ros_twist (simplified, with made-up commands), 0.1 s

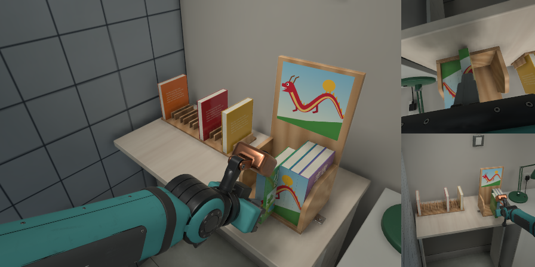R 351 -433 885, 44 -65 -62, 83 56 0, 0. Base. Camera -32 -271 1350, 82 -11 -55, -18 -98 -6

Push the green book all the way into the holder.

twist: {linear: {x: 0.077, y: -0.115, z: 0.003}, angular: {x: 0.00, y: 0.00, z: 0.00}}
gripper: {position: 0.000}
cmd_vel: {linear: {x: 0.000, y: 0.000}, angular: {z: 0.00}}
